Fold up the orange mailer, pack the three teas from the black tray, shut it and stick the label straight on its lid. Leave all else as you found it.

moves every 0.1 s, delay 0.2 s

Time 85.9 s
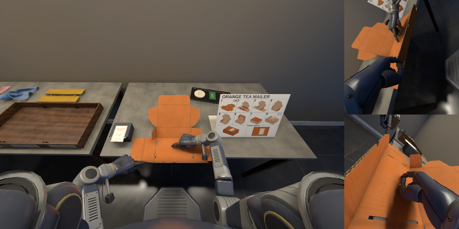C550 R517683331475597507406474523000t533578594i529608622m505540564r491537559l478537554e552634250 L446669296497599510421504438000t533422594i529390622m505460564r490462559l478462554e458623210 E500552

Ri498483504 L532487522493495505500
L540490511495494506500
Ri498483504 L542494501496494505500i500497498
Ri499484504 L537498493496494505500
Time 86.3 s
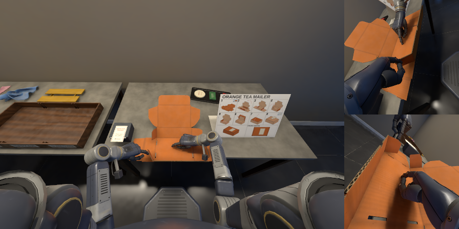C550 R517683331475597506406474523000t533578594i529608622m505540564r491537559l478537554e552634250 L454663307495600496423494437000t533422594i529392622m505460564r490462559l478462554e452630224 E500552

L530500488496495504500
L520501488496497503500i501498499
Ri499484504 L512502490497499502500i501500500
Ri499485504 L507502493498500501500i501500500
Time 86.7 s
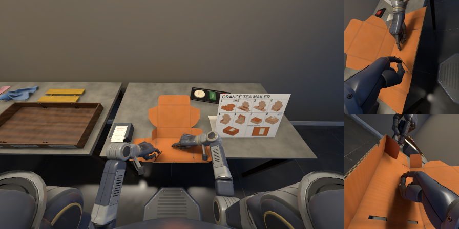C550 R517683331475597506406474523000t533578594i528608622m505540564r491537559l478537554e552634250 L468662306488599490429484432000t533422594i528390621m505460564r490462559l478462554e447630223 E500552

L503502496499500501500
L497500503500501500500i501501500
Ri498485503 L491498510502502498500
Ri498486503 L483498513503502497500i501501501
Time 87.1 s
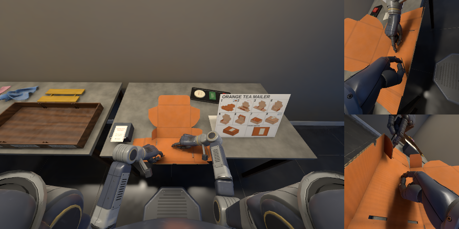C550 R517683331475597506406474523000t533578594i529609622m505540564r491537559l478537554e552634250 L473663302485598486431479431000t533422594i529390621m505460564r490462559l478462554e445629222 E500552

L478499512504502496500i500501501
Ri498485504 L474500508505502496500
Ri498484504 L471502503506502497500i499500500
L471503500507502497500i500499500
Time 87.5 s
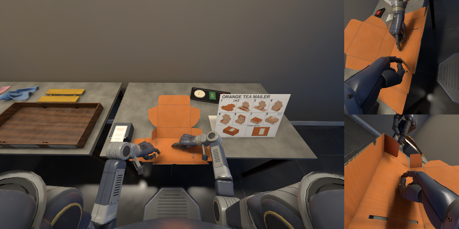C550 R517683331475597506406474523000t533578594i529609621m505540564r491537559l478537554e552634250 L467662307489599490428485432000t533422594i529390621m505460564r490462559l478462554e448630224 E500552

L474502500507501498500
Ri499484505 L484501501505501499500
L494501500
hold
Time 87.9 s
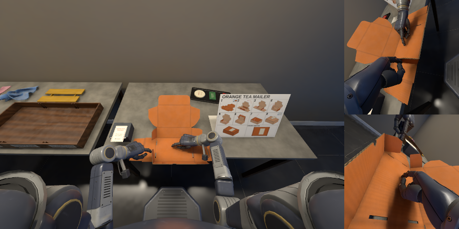C550 R518683331475597506406474523000t533578594i528609621m505540564r491537559l478537554e552634250 L455663308494600500426495433000t533422594i529390621m505460564r490462559l478462554e451629221 E500552

Ri499485504
L499502498501499500500
L490509488506497497500
L479516476512494494500
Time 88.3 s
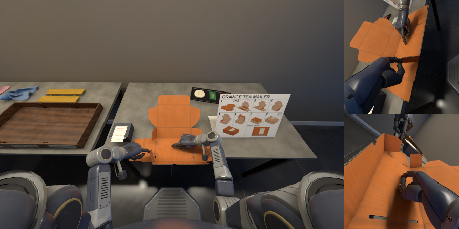C550 R518683331475597506406474523000t533578594i529609621m505540564r491537559l478537554e552634250 L454663308494600502425497434000t533422594i529390621m505460564r490462559l478462554e451629220 E500552

L472522468516493492500
L470524467519492492500e526473467
Ri499486505 L472526472520490492500e525482483
L477529480520489493500e519492496
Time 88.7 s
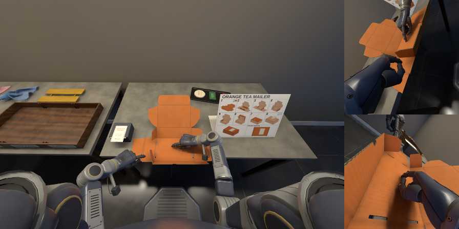C550 R518683331475597506406474523000t533578594i529609621m505540564r491537559l478537554e552634250 L446669300501599517431513429000t533422594i529390621m505460564r490462559l478462554e457621206 E500552

L484534490522487493500e509499502
Ri499487504 L489538497523484494500e501504506
Ri499485504 L491535501519484496500e497509510
L494529506515487497500e497513516
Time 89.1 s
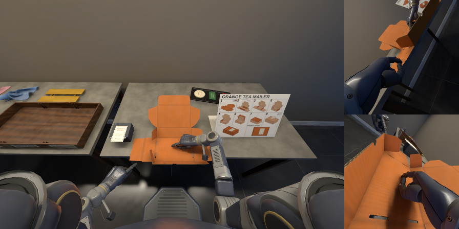C550 R518683331475597506406474523000t533578594i529610622m505540564r491537559l478537554e552634250 L437682291507588547447543427000t533422594i529390621m505460564r490462559l478462554e465616202 E500552

L497516519508493498500
Ri499487503 L498503530
L500486523500500500500
L503472509
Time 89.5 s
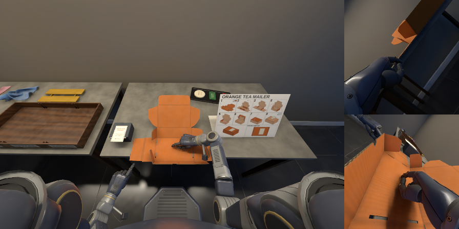C550 R518683331475597507406474523000t533578594i529609622m505540564r491537559l478537554e552634250 L434693295500575566463562430000t533422594i529390621m505460564r490462559l478462554e464621209 E500552

L508461502498502499500
L513455501496505497500
L518454502494508495500i499499499
L523457503492509494500i499498499
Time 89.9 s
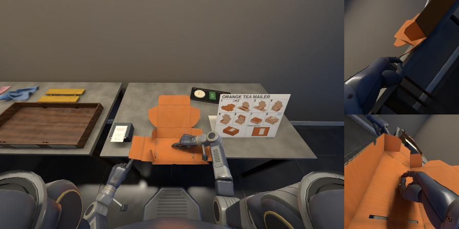C550 R518683331475597506406474523000t533578594i529610621m505540564r491537559l478537554e552634250 L435683301501576565463561430000t533422594i529391622m505460564r490462559l478462554e465618205 E500552

L529464503492510494500
L533471503493511495500
L535479503494509496500
L536485502495507496500i501498499
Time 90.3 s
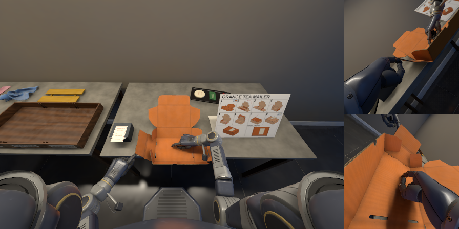C550 R518683331475597506406474523000t533578594i528610621m505540564r491537559l478537554e552634250 L446665302516582555458556429000t533422594i528391622m505460564r490462559l478462554e461611196 E500552

Ri500486505 L533492502497504498500
L529497501
L522500500i502498499
L514501500
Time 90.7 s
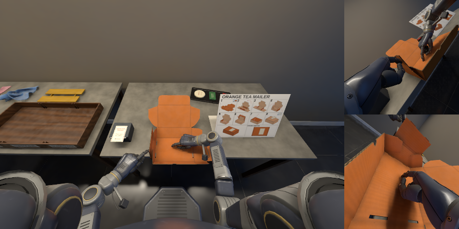C550 R518683331475597506406474523000t533578594i529610621m505540564r491537559l478537554e552634250 L459658302525585547453553430000t533422594i528391621m505460564r490462559l478462554e457608192 E500552

Ri499487504 L497501499499498498500
L480502497498496496500
L466505495498493495500
L458508494497491494500
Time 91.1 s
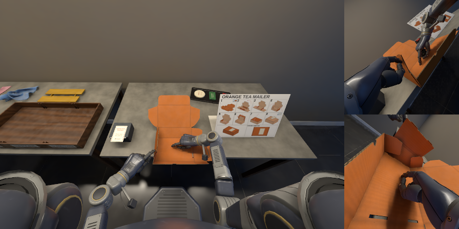C550 R518683331475597506406474523000t533578594i529610622m505540564r491537559l478537554e552634250 L466658302525585547454553429000t533422594i529389621m505460564r490462559l478462554e458606191 E500552

L456516493495490493500i501501501e498508507
R500509496 L457523493494490493500i500501501e494511509
R500500495498502494500i499488503 L458525493493490492500i499502501
R501490493498505493500 L461521495491491489500
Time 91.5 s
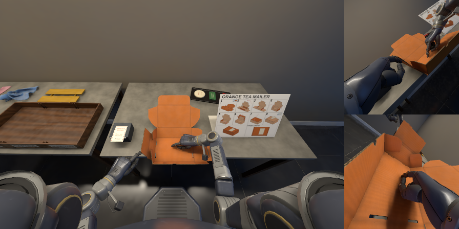C550 R518683331475597506406474523000t533578594i529610622m505540564r491537559l478537554e552634250 L450662299527585546469553421000t533422594i530388620m505460564r490462559l478462554e459609193 E500552

R502477491499509494500i500489503 L466505499487494484500
R503466489499512495500i500492502 L472490503485497482500
R503464486497515495500i501507498 L484489502490498488500
R503468483496518494500i500510497
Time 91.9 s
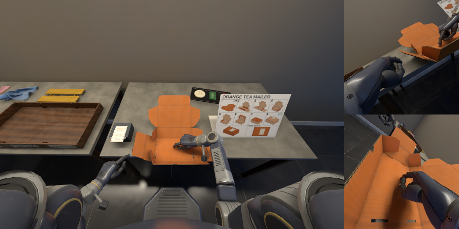C550 R519678328481598506407480531000t533578594i528599624m505540564r491537559l478537554e553634244 L433669296537585537488544411000t533422594i529390621m505460564r490462559l478462554e453615198 E500552

R502469479494523493500i500511497
R501468476493526493500i500506498 L501499500500500500500
R500469475492528492500
R498471476492528492500
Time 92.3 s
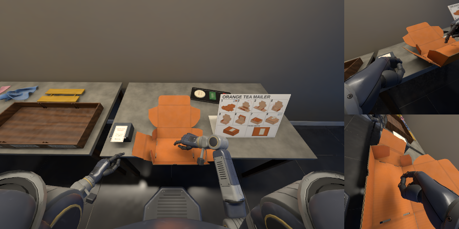C550 R520665322490599505415488552000t533578594i529606623m505540564r491537559l478537554e558633233 L430666297546583531494537407000t533422594i529390621m505460564r490462559l478462554e448617200 E500552

R497474480493525493500
R498478485494521494500
R499487491496513496500
R500496497498505499500
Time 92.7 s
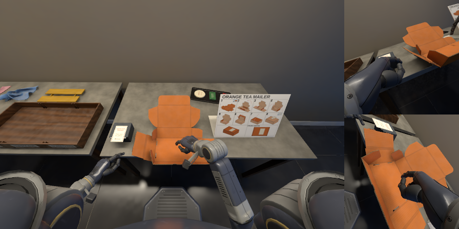C550 R520651311502600495446506584000t533578594i529610621m505540564r491537559l478537554e562631229 L429666297546583530494537407000t533422594i529390621m505460564r490462559l478462554e448617200 E500552

hold
hold
hold
L500500499
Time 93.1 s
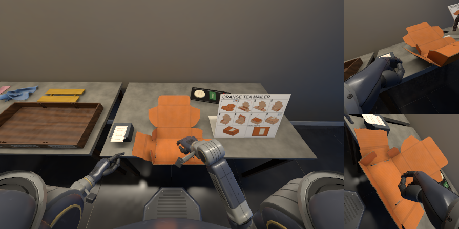C550 R519647308504599491457510589000t533578594i529610621m505540564r491537559l478537554e562632231 L429666297546583530494537407000t533422594i529390621m505460564r490462559l478462554e448617200 E500552

L500500498
hold
L500500499
hold
hold
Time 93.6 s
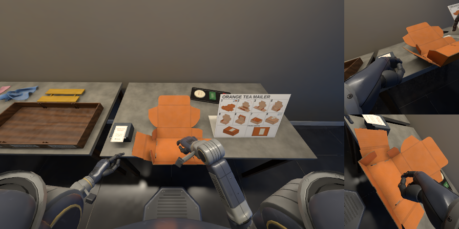C550 R519647308504599491456510589000t533578594i529610621m505540564r491537559l478537554e562632232 L429666297546583530494537407000t533422594i529390621m505460564r490462559l478462554e448617200 E500552

hold
Lt500506508i499500500m500501504
Lt497530526i496501502m500500522r500504511l501503505
Lt491558532i494505503m499474553r499491545l501503527
Lt488570523i494505503m499441555r498460561l498480550
Lt486561506i496504501m499442537r498432549l492441546
Lt489540497l493435523
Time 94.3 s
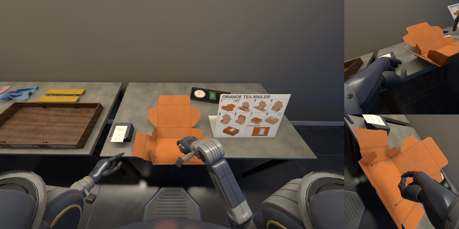C550 R519647308504599491456510589000t533578594i529610621m505540564r491537559l478537554e562632232 L429666297546583530494537407007t530447618i525391623m505460589r490467574l479466562e448617200 E500552

Lm500481500l497455499
Lm500489500r499486498l501486495
Lm500492499l500492496
Rt500498502 Ll500494497
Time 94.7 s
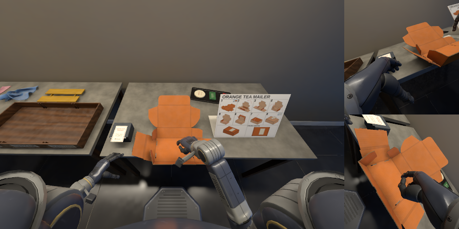C550 R519647308504599491456510589000t533578594i529610621m505540564r491537559l478537554e562632232 L429666297546583530494537407096t516509624i521395624m504401626r488401623l472405607e448617200 E500552

Rt498485516i498499501m500498512r500499503l500500501
Rt493456530i495498502m500510540r499498525l502495511
Rt487429529i493495503m499541557r497526557l499506540
Rt487431515i494497502m499565547r497564558l495540553
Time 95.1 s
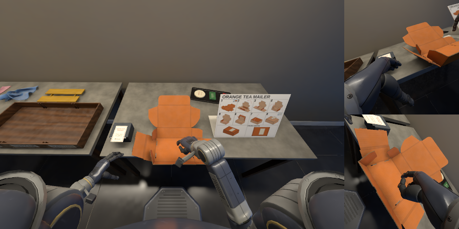C550 R519647308504599491456510589000t533575598i528610621m505540566r491537560l478537555e562632232 L429666297546583530494537407096t515512623i521395624m504394625r487394622l472397603e448617200 E500552

Rt488449500i497498501m499556522r498565537l492569535
Rt493473495m499529504r500543508l495561509
Rm500511499r500518498
Rr500510498l500511496
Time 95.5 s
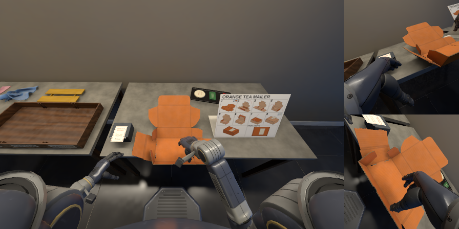C550 R519647308504599491456510589085t519500626i521606624m504595626r487587624l475570609e562632232 L429666297546583530494537407096t515512623i521395624m504393625r487394622l472396602e448617200 E500552

Rl500504498
R496501496499503500500 L502499501t500487501i500513501m500509500r500508500l500505503
R488503491498507499500 L504499504t500484501i500517501m500513500r500512500l500508504
R483506488497510498500 L505500506t500485501i500515501m500513500r500511500
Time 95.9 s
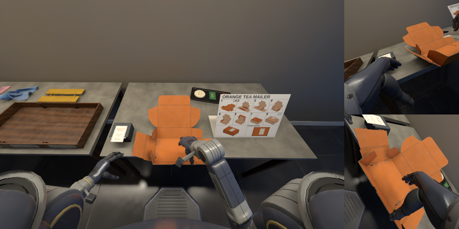C550 R519647308504599491456510589096t515488623i521606624m504606625r488606622l472603603e562632232 L429666297546583530494537407096t515512623i521395624m504393625r487394622l472396602e448617200 E500552

R483509489496511498500 L505500508t500495500m500513500r500511500l500507503
R486516493496511498500 L506500509t500496500i500503500m500505500r500504500l500508503
R491526498496510499500 L506499509t500497500i500502500m500505500r500504500
R496536502497509500500 L506499509t500492500i500504500m499500500r500504500
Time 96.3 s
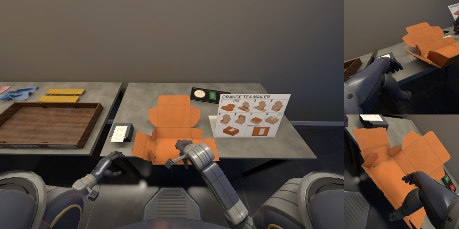C550 R513650304505599486469515594096t515488623i521606624m504606625r488607622l472603603e563632234 L431666299546583530494537407071t515496624i521412625m504408625r487407622l472404606e448618201 E500552

R498543503498506500500 L507499509t500499500i500501500m500502500r500502500e496501502
R499544503499504500500 L508499509r500502500
R500541503 L507499509t500502500
R502530503500497500500 L508499509i500499500
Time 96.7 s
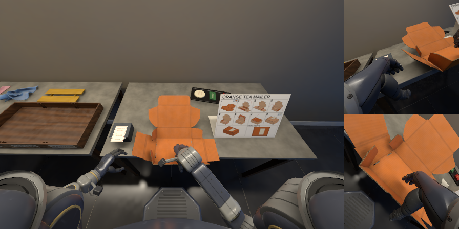C550 R510665304504598480481520596096t515488623i521606624m504606625r488607622l472603603e563632233 L434666304546583530494537407062t515491624i521415625m504412625r487412622l472411609e447619202 E500552

R506514501501490500500 L509500508
R511510497498481500500m500506501 L509500508
R515509499496471499500 L510500507
R518509502496465498500m500506502 L512500506
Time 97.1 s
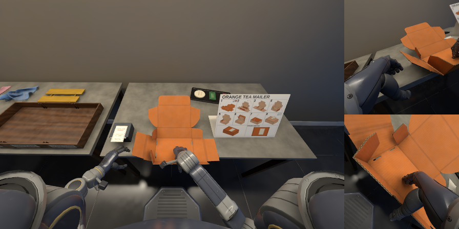C550 R510675307504598482479518596096t515488623i521606624m504601624r488607622l472603603e565631231 L437666307546583530494537407064t515493624i521414625m504413625r487412622l472411609e446619204 E500552

R518510503496463498500m500507502 L513499504
R516510504496468498500m500507502 L517493503
R513510503495476498500m500507502 L523484502
R509510501495484497500t499501500m500507502 L524480501500504501500
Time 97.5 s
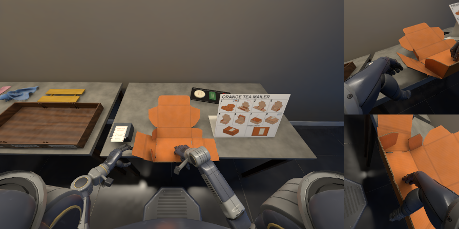C550 R517675309512599489436516575096t516487623i521606624m504604624r488607622l472603603e564631229 L442666310546583531494537407064t515493624i521414625m504413625r487412622l472411609e447619204 E500552

L518483502498510502500
R503510498m500506502 L513487504497515504500
Rt498500500 L511489506498520506500
Rm500506501 L513489506501522507500
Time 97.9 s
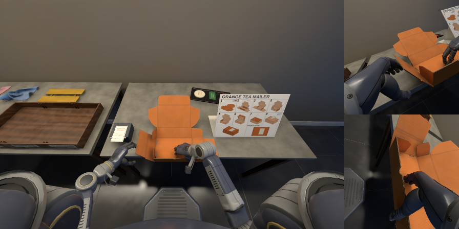C550 R519675311514599493420516558096t516488623i521606624m504606625r488607622l472603603e561632232 L451659310547584527487536408064t515493624i521414625m504413625r487412622l472411609e445618202 E500552

Rt498501499 L519489506506520509500e487509517
Rt499502500m500507500 L523490506508517510500
Rt500503500m500508500 L522493505507514508500
R503511497495499496500t500504502 L519496504506513506500
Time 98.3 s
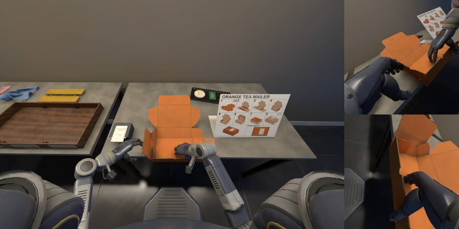C550 R519675311513599493420515558096t515488622i521606624m504605626r488607622l472603603e562632231 L457654312543589515456535417064t515493624i521414625m504413625r487412622l472411609e439623210 E500552

Rt500504501 L518498505506513505500
Rt500503501 L518500507507516505500
Rt500501500m499508499 L518502509508522506500
L518507510509526506500
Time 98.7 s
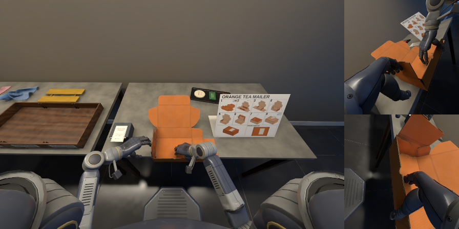C550 R519675311513599492420515558096t515491623i521606624m504606626r488607622l472603603e562632231 L465652314536592516437537432064t515493624i521414625m504413625r487412622l472411609e436625215 E500552

L519512510508527505500i501497500
L517515510506524503500
L513516508503520502500i501495500
Rt501500500 L509516506501515501500
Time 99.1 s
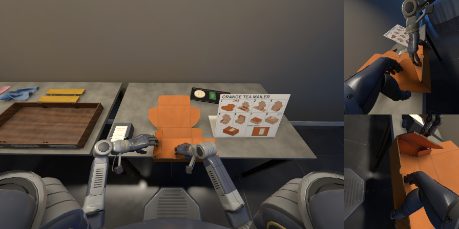C550 R520675311513599492420515557096t515492623i521606624m504606625r488607622l472603603e562632231 L473655317534593515414537464063t515493624i520416625m504413625r487412622l472411609e441631230 E500552

L506515505499512500500i501495500
L504511504499508500500
Rt500499500 L502506503
Rt499497500 Li500502500
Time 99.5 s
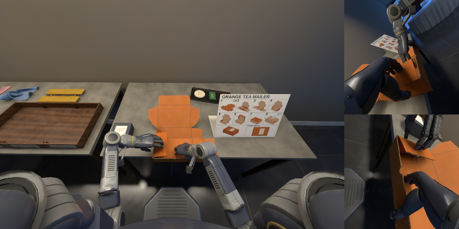C550 R520675310513599492420515557096t516492623i521606624m504606625r488607622l472603603e562632231 L477661320537593509408538488065t515493624i521412625m504413625r487412622l472411609e450634243 E500552

Rt499497499 Li499503500
Rt499497499 Lm499499501
Rt499499499
R502500497496500497500t499500499
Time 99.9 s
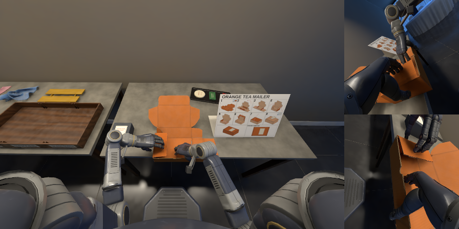C550 R520675311513599492420515557096t516489623i521606624m504607625r488607622l472603603e562632231 L478662320537593508408538491064t515493624i522412625m504414625r487412622l472411609e451634245 E500552

R502483495498501499500t500502500 Lm500499501
R501466495500502502500t500500501
R502457494503503504500m501495500 Lm500500501
R505459497505506507500t500499500m501493500 L500500499500500501500
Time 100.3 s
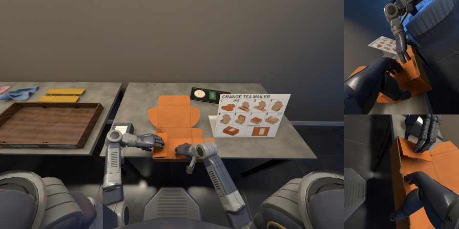C550 R520672309513599491420516558096t515489622i521606624m503613625r488607622l472603603e562631230 L478662320537593508408538491064t515493624i521414625m504413625r487412622l472411609e451634244 E500552

R509465502507509511500
R515470510509512514500 Lm500501500
R521474518512515517500
R524477523513517520500 Lm500501500
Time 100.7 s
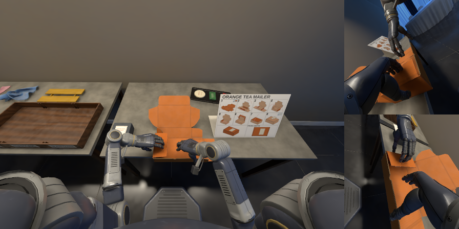C550 R522655309501600498425502566096t515489623i521606624m504607625r488607622l472603603e562630226 L478662320537593508408537491064t515493624i521414625m504413626r487412622l472411609e451634245 E500552

R525478526513518521500
R523481526513517519500 Lm500501500
R519483524512516517500
R513488516508511512500 Lm500502500
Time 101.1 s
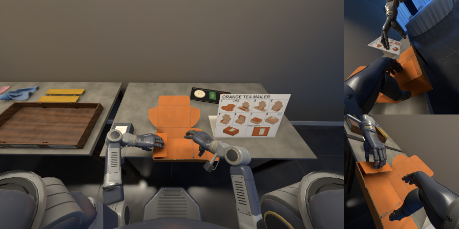C550 R530644319475595519447470579096t515488623i521606624m504607625r488607622l472603603e559627217 L478662320537593508408537491064t515493624i521414625m504413626r487412622l472411609e451634245 E500552

R505495507503505505500
hold
R499500499
hold
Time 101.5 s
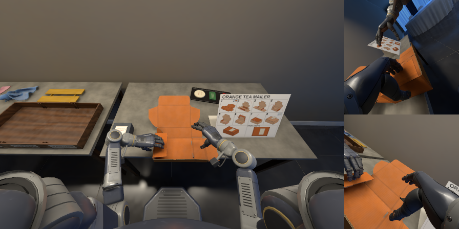C550 R536639327463586535467453582096t515488623i521606624m504607625r488607622l472603603e557627215 L478662320537593508408537491064t515493624i521414625m504413626r487412622l472411609e451634245 E500552

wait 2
R499500498
Lm500502499
Lm500503499
R500499499
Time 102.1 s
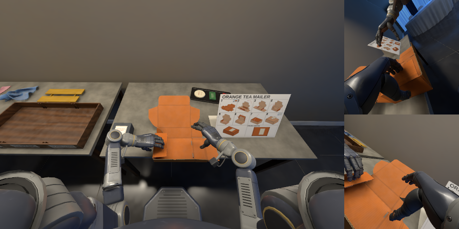C550 R536639327464586535467453582096t515488623i521606624m504607625r488607622l472603603e557626215 L478662320537593508408537491064t515493624i521414625m504413626r487412622l472411609e451634245 E500552

Lm500503500
Rt501501501
Rt507505502i500503499
Rt537527501i501512494m500508499r499503499l499502499
Rt558556487i504528483m500523495r498512495l497506496
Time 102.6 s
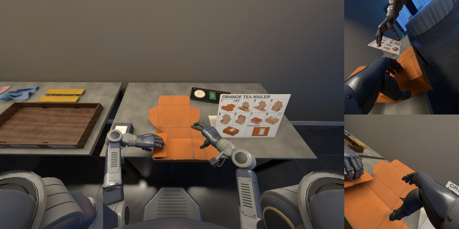C550 R536639327464586535467453582096t515488623i521606624m504607625r488607622l472603603e557626215 L478662320537593508408537491064t515493624i521414625m504413625r487412622l472411609e451634245 E500552

Rt552581467i505532476m500536485r496528485l493513490 Lm500503501
Rt512588453i504524481m500535480r496532480l491515487
Rt483566462i502512488m500519487r497519487l491514487
Rt481533480m500509492r498510491
